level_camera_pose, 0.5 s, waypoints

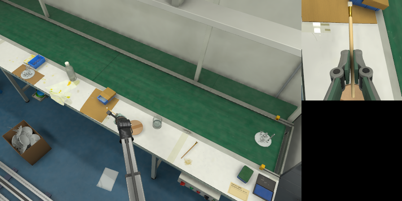R -219 1335 833, -31 65 69, 56 -47 69, 5. Base. Camera 1454, 1 81 59, 100 -1 0
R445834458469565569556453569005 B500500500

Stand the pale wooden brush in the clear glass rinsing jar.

R476822454490566575494425566000
